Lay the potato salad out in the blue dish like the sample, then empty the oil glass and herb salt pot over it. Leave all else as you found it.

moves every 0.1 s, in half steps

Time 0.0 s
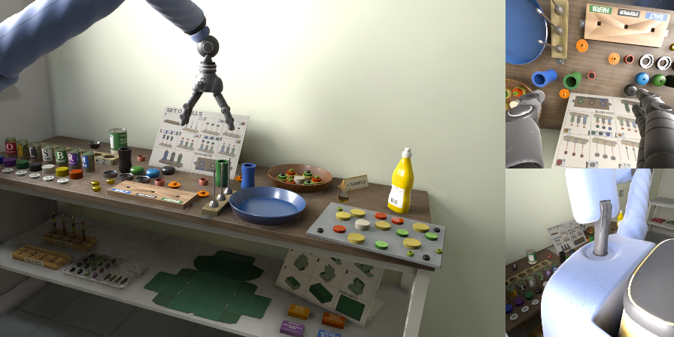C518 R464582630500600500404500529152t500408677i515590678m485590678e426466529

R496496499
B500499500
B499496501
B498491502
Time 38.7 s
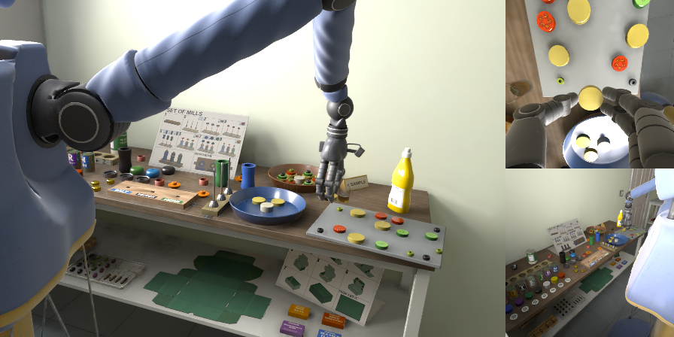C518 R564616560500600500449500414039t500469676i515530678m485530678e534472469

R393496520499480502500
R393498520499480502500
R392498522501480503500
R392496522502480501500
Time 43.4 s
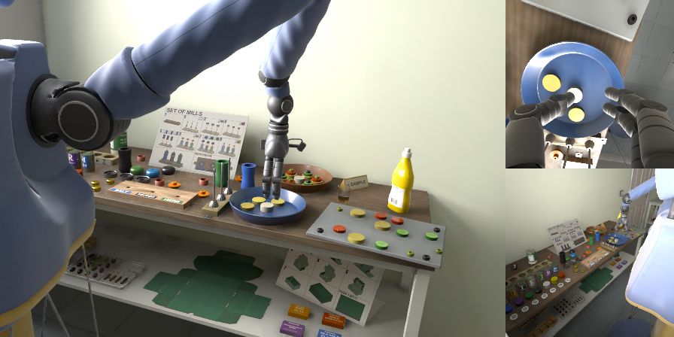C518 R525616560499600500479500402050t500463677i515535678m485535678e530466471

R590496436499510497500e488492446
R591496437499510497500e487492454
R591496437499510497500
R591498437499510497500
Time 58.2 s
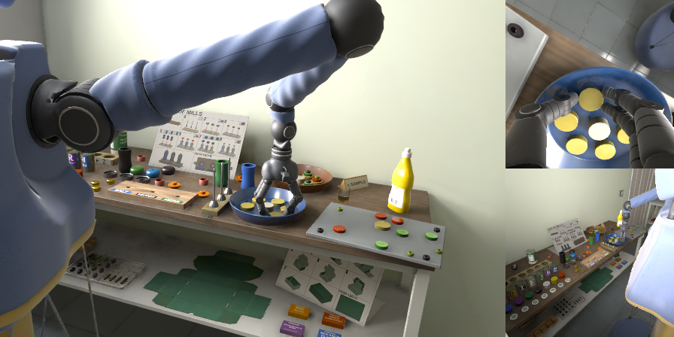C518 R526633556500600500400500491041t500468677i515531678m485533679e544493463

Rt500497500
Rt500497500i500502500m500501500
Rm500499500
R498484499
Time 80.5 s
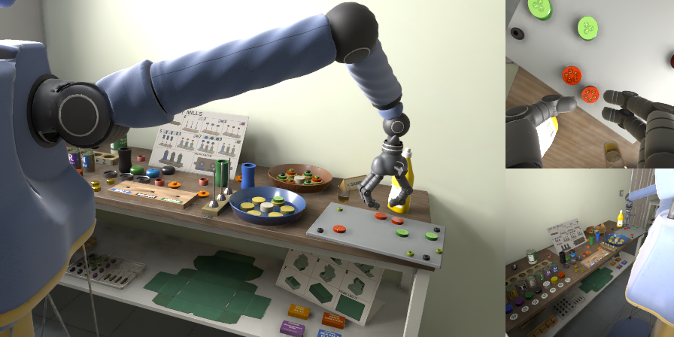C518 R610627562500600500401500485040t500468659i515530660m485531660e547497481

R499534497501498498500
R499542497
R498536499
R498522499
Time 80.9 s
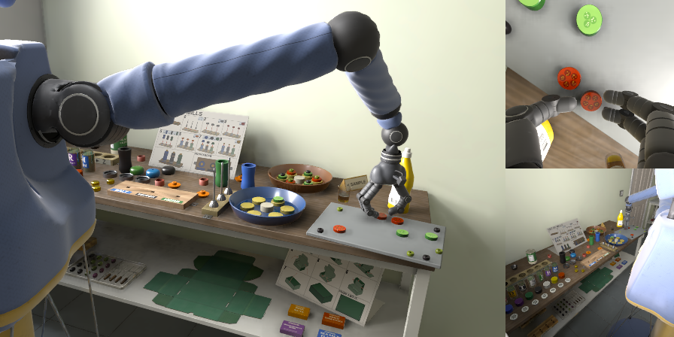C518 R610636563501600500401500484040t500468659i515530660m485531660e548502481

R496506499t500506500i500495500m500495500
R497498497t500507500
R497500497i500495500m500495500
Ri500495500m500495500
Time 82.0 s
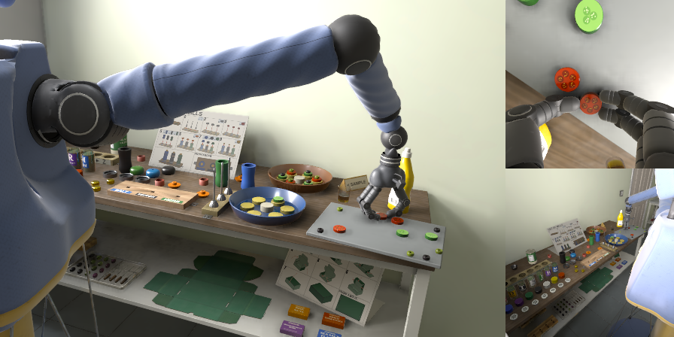C518 R610637563501600500401501484029t500473658i515524660m485525660e549503481

R499494497
R498484499
R496470499
R496448499
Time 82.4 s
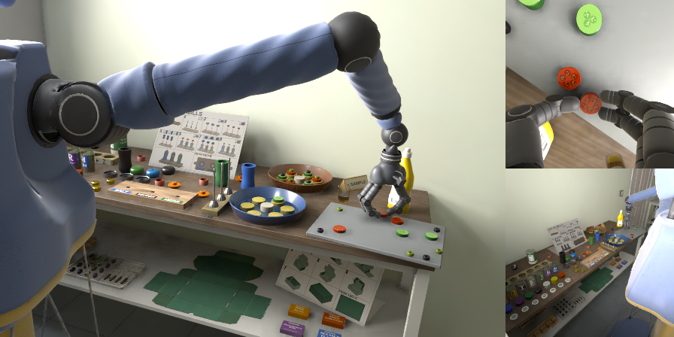C518 R610634562501600500401501484029t500473658i515524660m485525660e548501481

R492434499500498500500
R467434506500494500500
R437442514500494500500e484460499
R410462518497494501500e487470496
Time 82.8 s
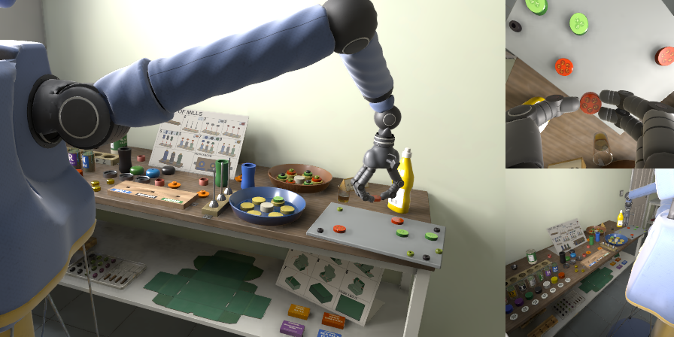C518 R602621565501600500402501481029t500473658i515524660m485525660e545492479

R398478522497494501500e494484494
R393492525499494502500e498494493
R394496523499494502500
R393498525
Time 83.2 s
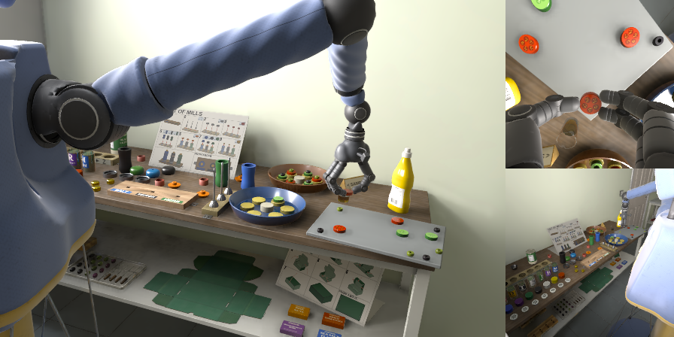C518 R580620570501600499403501476029t500473658i515524660m485525660e543488476

R393496525501496503500
R392498522501494503500
R392496522499494502500
R393496525499494502500
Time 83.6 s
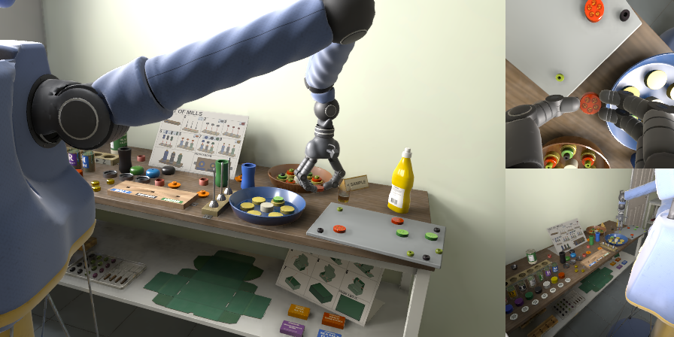C518 R558620575501600499404501473029t500473658i515524660m485525660e543487477

R395496526499494502500
R393496525501494503500
R394498523501494503500e499500531
R394498523
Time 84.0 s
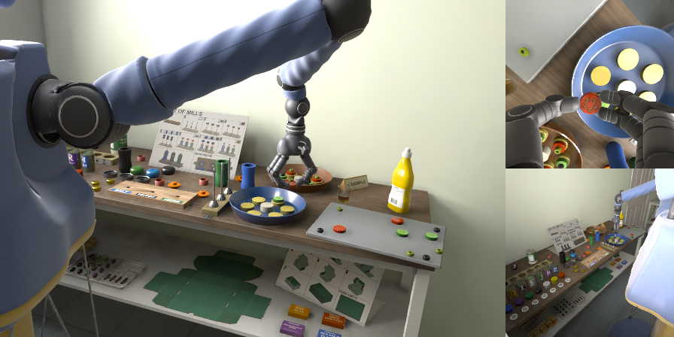C518 R536620581501600500405501469029t500473658i515524660m485525660e542486482

R393500525499496502500
R400506523499494502500
R412512520501494503500
R435518513501496503500
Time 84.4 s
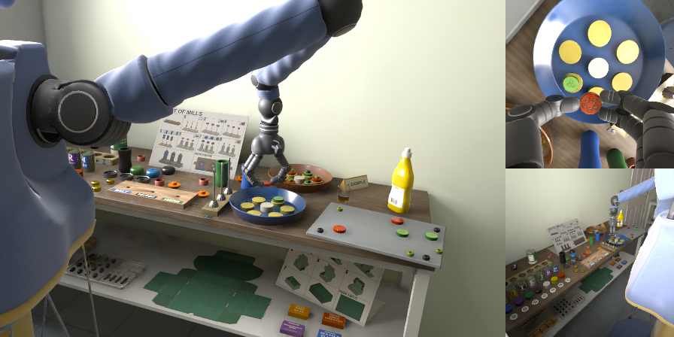C518 R516623586501600499406501465029t500473658i515524660m485525660e541484492

R458522508501496503500
R478516503
R491506501
hold
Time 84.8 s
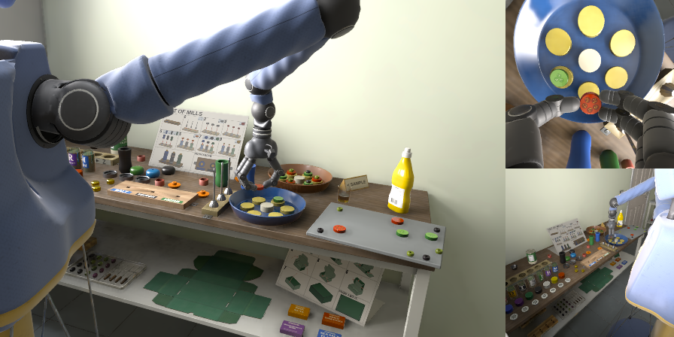C518 R512626587500600499407500464029t500473658i515524660m485525660e540485497

hold
hold
R500512500
R502528501
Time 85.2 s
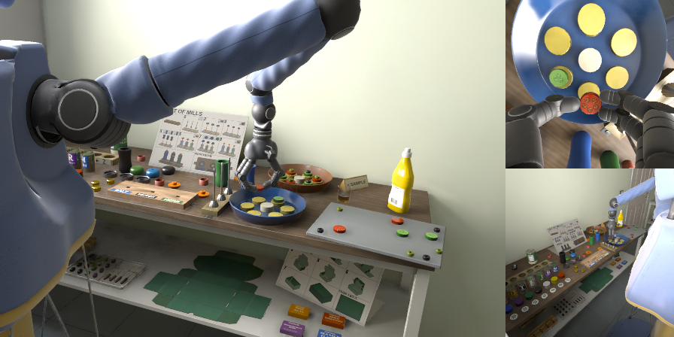C518 R512628587500600500407500464029t500473658i515524660m485525660e541486497

R503536499
R503534499
R501524498
R498512499
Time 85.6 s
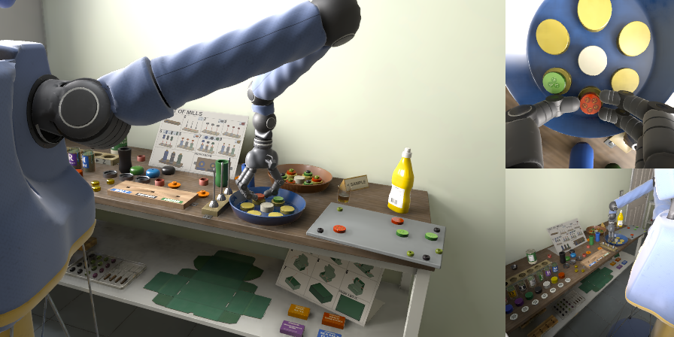C518 R513635587500600499407500464029t500473658i515524660m485525660e542490500

R496504499t500501500m500499500
Rt500499500i500501500m500501500
Rt500498500i500503500m500502500
Rt500497500m500503500
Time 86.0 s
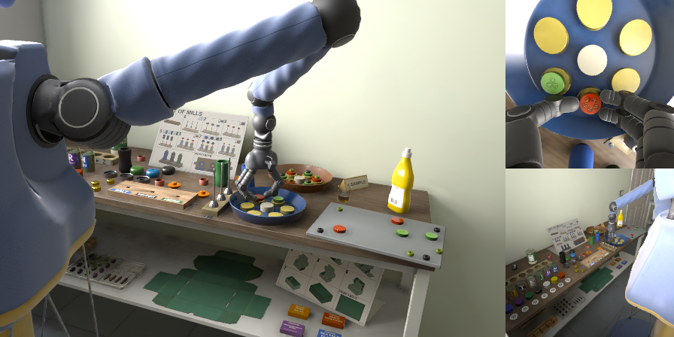C518 R513635587500600500407500464032t500472659i515526660m485526660e542490500

Ri500503500m500503500
hold
hold
R498484499
R498468499
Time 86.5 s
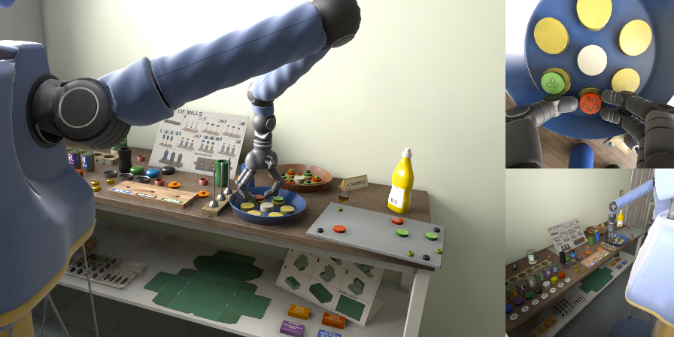C518 R513635587500600500407500464036t500470659i515528660m485529661e542490500

R499446497
R506436494t500499500i500502500m500501499
R534442479e498482453
R563456466e496478440
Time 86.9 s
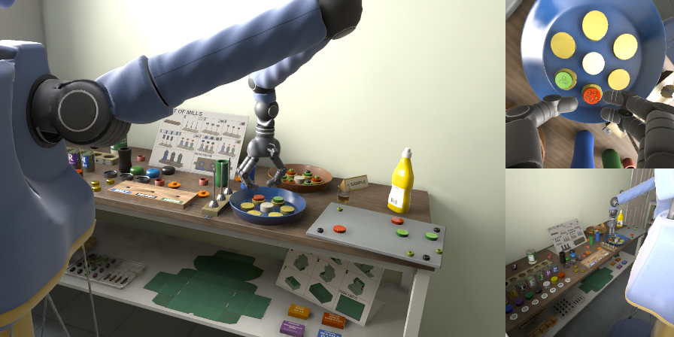C518 R516623586500600500407500464037t500470659i515529660m485529660e541485492

R586474454e500490433
R594486448e504502434
R597494447501500498500e505506439
R597496447
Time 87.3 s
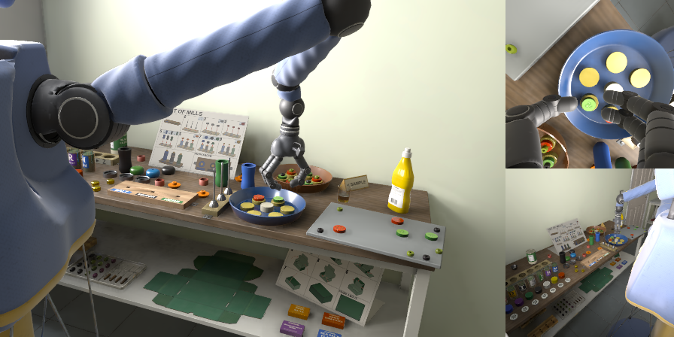C518 R535620576499600501407499464038t500469659i515530660m485530660e541484477

R597496447
R597496447
R597496447
R597496447
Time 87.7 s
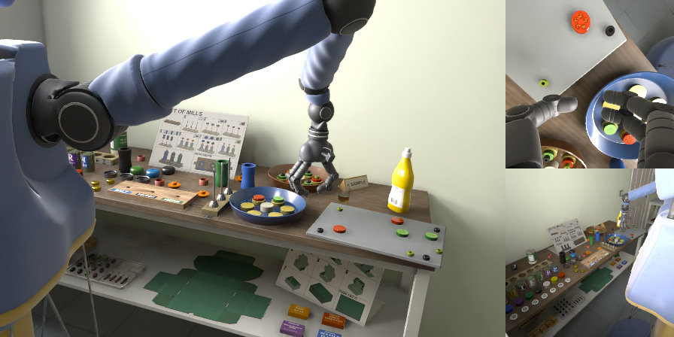C518 R556620565499600501407499464038t500469659i515530660m485530660e540482467

R597496447
R595498446e495492490
R596498449
R597496447
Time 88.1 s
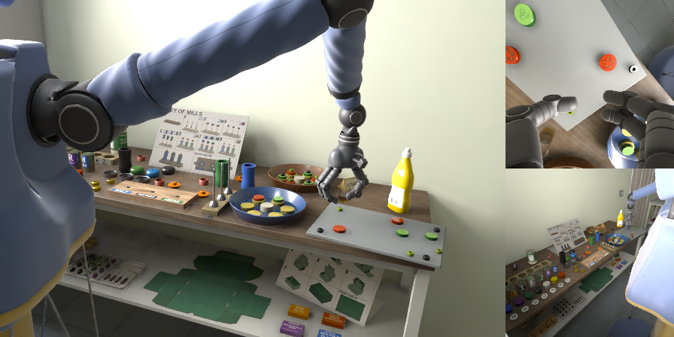C518 R577620553499600500407499464038t500469659i515530660m485530660e538480463

R597496447
R595496446
R597498447
R596500449
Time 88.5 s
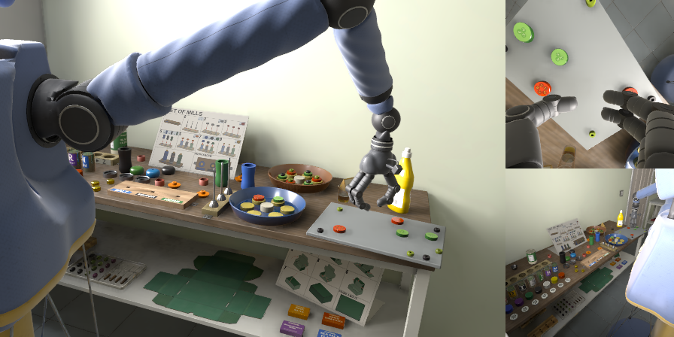C518 R598620542499600500407499464038t500469659i515530660m485530660e538480463

R589508451
R580516454
R556524468
R533530481
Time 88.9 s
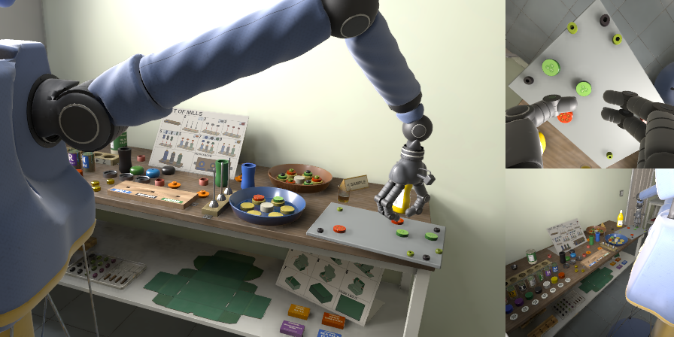C518 R615624533499600500407499464038t500469659i515530660m485530660e541485465

R514522490
R504508495
hold
hold
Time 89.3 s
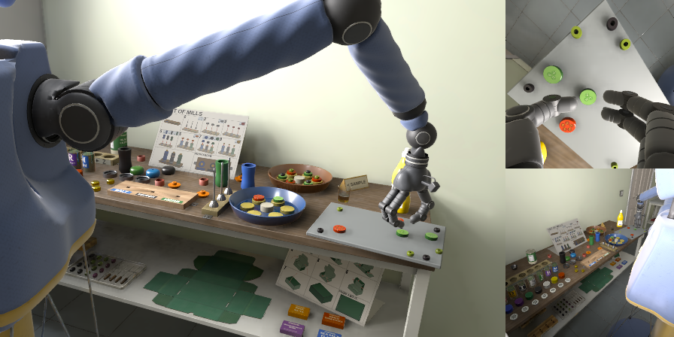C518 R617627532500600500407500464038t500469659i515530660m485530660e542487465

hold
R499518504
R501536509
R501544509
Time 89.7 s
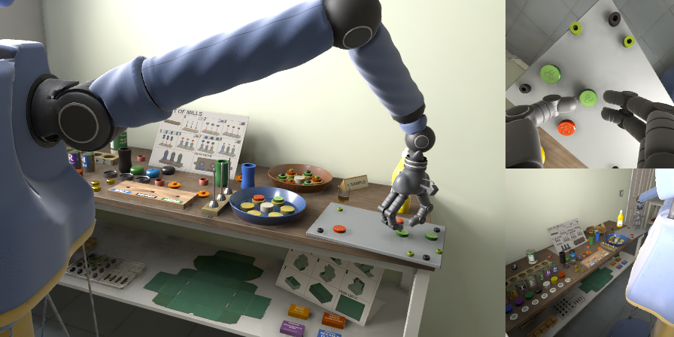C518 R617632533500600500407500464038t500469659i515530660m485530660e544490466

R503534505
R497520501
R498506499t500505500i500496500m500496500
Rt500506500i500495500
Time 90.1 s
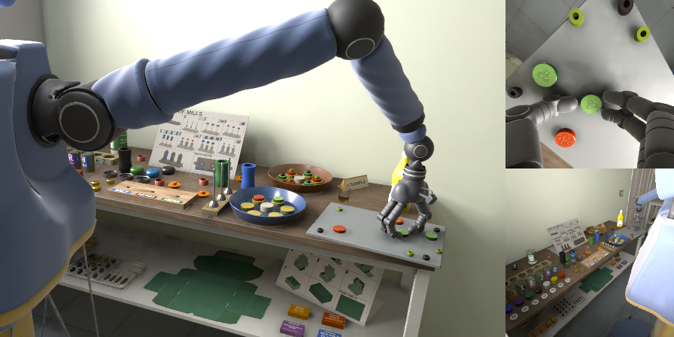C518 R618637534500600500407500464036t500470659i515529660m485529660e545494467

R498500499i500495500m500496500
Ri500495500m500496500
Rt500497500i500495500m500499500
Ri500500501
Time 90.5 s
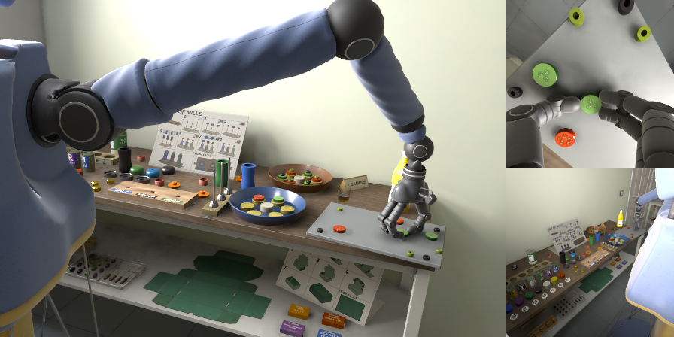C518 R618637534500600500407500464028t500473658i515523660m485525660e545494467

Rt500499500i500501500
Rm500499500
Rt500502500i500499500m500498500
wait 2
R496496499t500502500
R496484499
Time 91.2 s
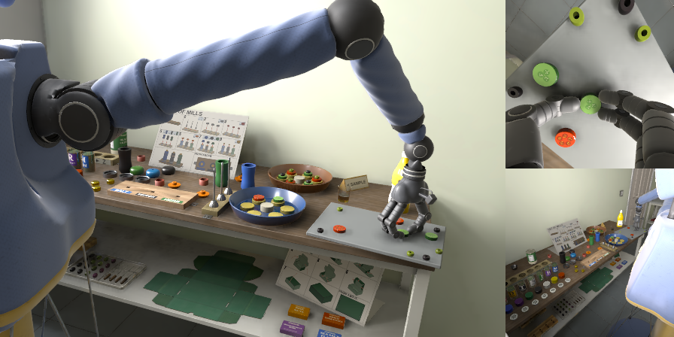C518 R618637534500600500407500464027t500474658i515523660m485524660e545494467

R497468497500498500500
R497444497500494500500
R489428501500486500500
R460432513500478500500
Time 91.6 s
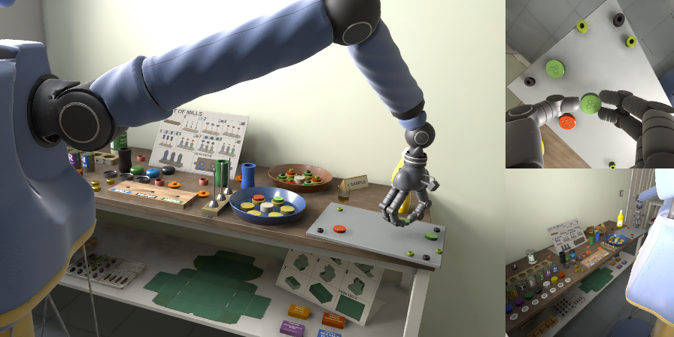C518 R616626534500600500410500457027t500474659i515523660m485524660e542487467

R426446523500474500500
R402466530500472500500
R392482535500472500500
R390494536500474500500
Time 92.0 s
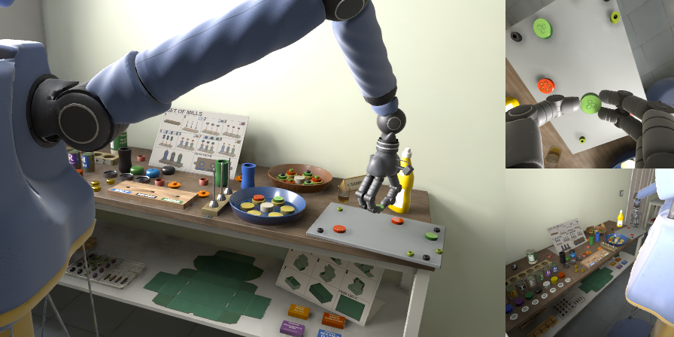C518 R596620541501600500420501440027t500474659i515523660m485524660e537477464

R390496536499476502500
R389498534501476503500
R390496534501476503500
R390496534501476503500
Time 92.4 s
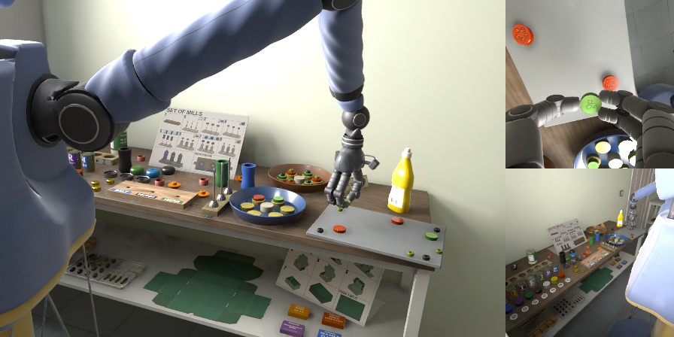C518 R573620549501600500432501427027t500474659i515523660m485524660e534472464

R388496536499476502500
R389498534499476502500e498496520
R390498534499476502500e498496525
R390498534501474503500e502500526
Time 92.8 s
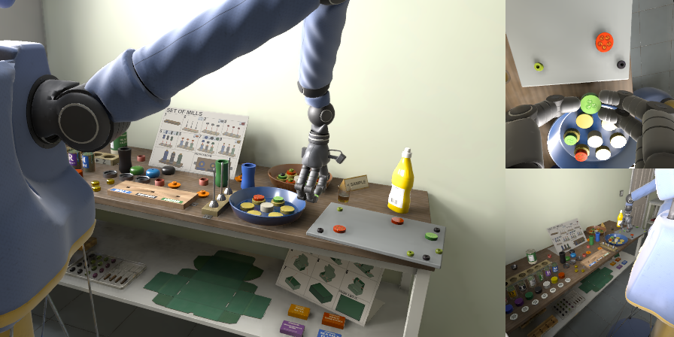C518 R550620557501600500446500416027t500474659i515523660m485524660e533470468

R390496536501474503500
R390496536501476503500
R390498534499476502500
R390498534500476500500
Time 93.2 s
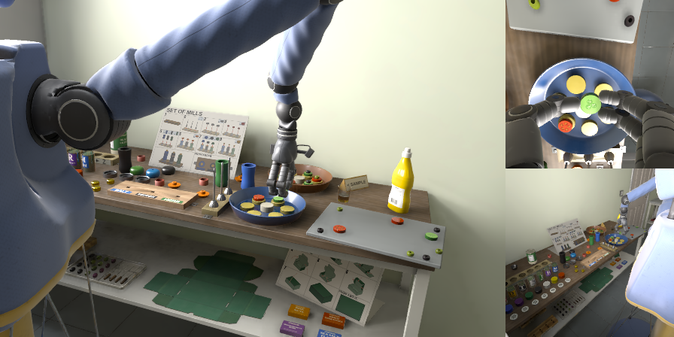C518 R527620565501600500462500407027t500474659i515523660m485524660e533469475

R390500534502476501500e503506551
R395504534501476503500e501506555
R407508529501476503500e500506559
R430518522501480503500e505512550
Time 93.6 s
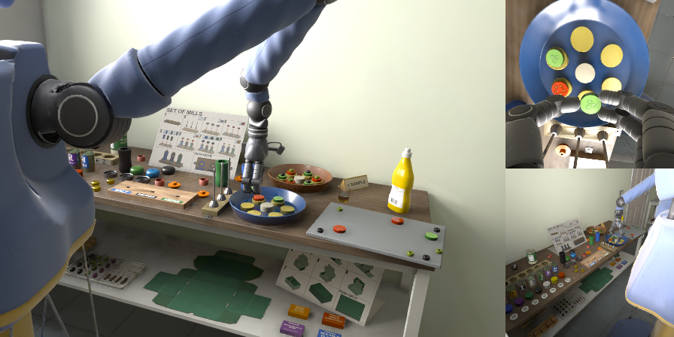C518 R507622572501600500479500402027t500474659i515523660m485524660e532469488

R456522513501484503500e509520538
R477518505501490503500e510520520
R489506501e506514506
Re505510497
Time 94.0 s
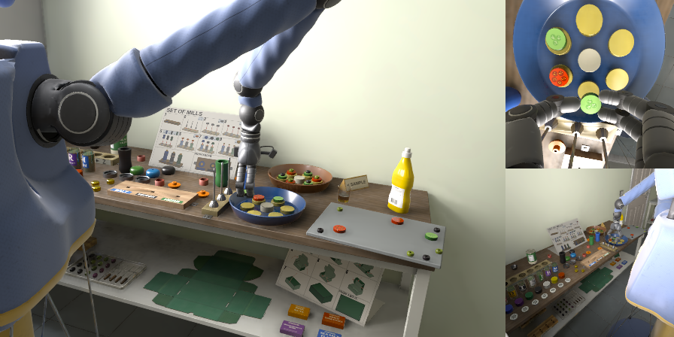C518 R502626573500600500485500401027t500474659i515523660m485524660e533470494

R498496499
hold
hold
R499514502
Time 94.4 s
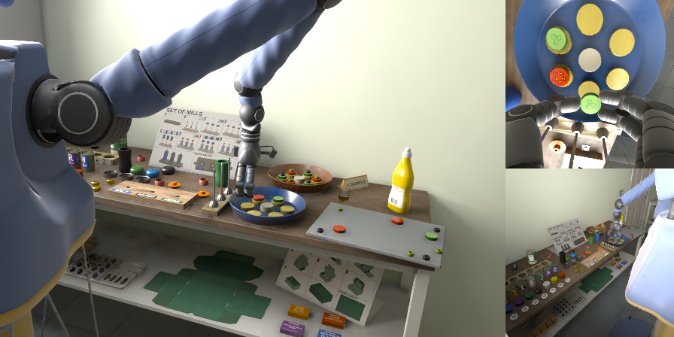C518 R503626574500600500485500401027t500474659i515523660m485524660e533471493

R501528504
R501538504498500499500
R501534503
R500524500501500498500
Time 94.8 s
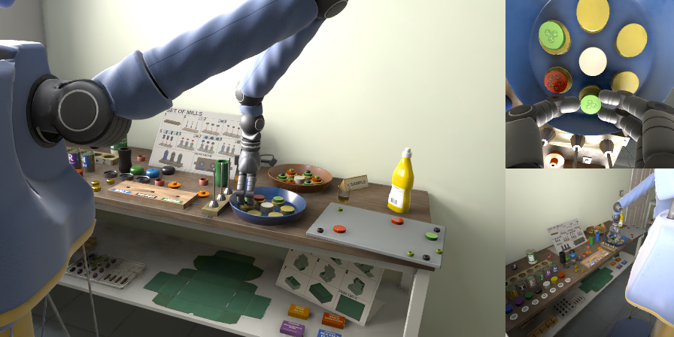C518 R503634575500600499485499401027t500474659i515523660m485524660e535475499

R498512499
R496504499t500501500m500499500
R496502499t500499500i500501500m500501500
Rt500498500i500502500m500502500
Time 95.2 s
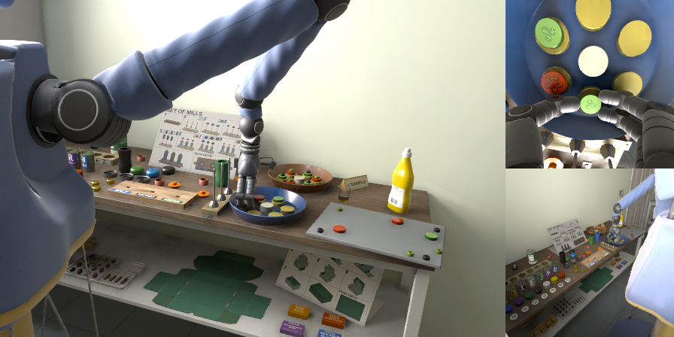C518 R503636575500600500485500401028t500473659i515523660m485525660e536477500

Rt500497500i500503500m500503500
hold
Rt500499500i500502500
R499494497
R499484497i500501500
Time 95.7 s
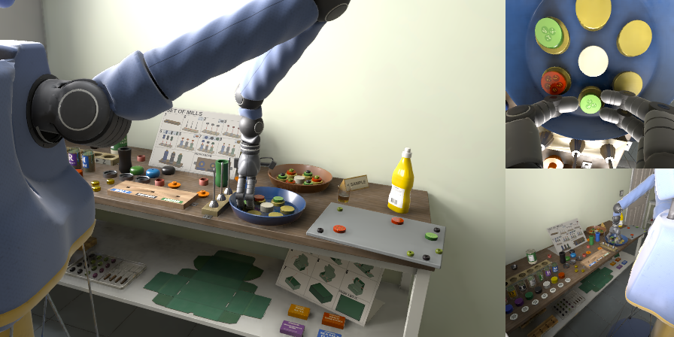C518 R503635575500600500485500401033t500471659i515526660m485527660e536477500

R498470499
R498450499500502500500
R504438495500504500500t500497500i500504500m500503500
R529440480500506500500
